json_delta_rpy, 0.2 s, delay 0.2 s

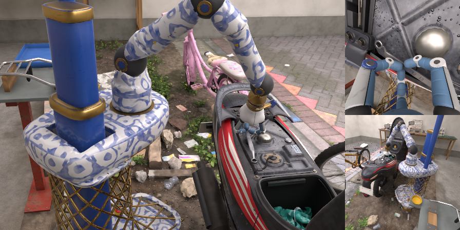R 336 -326 31, 28 24 -93, -73 -58 -36, 8, tips 0 -9 129, 14 5 131, -12 3 132. Base. Camera -695 -800 705, 68 55 -49, 64 -77 3

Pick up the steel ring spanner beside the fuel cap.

{"arm": {"position": {"x": 0.3, "y": 1.0, "z": 7.1}, "rotation": {"roll": -1.0, "pitch": 1.5, "yaw": 0.0}, "grip": 0.00, "index": {"index_x": 1.0, "index_y": 1.1, "index_z": 0.5}, "middle": {"middle_x": -1.0, "middle_y": 0.5, "middle_z": 1.0}}}
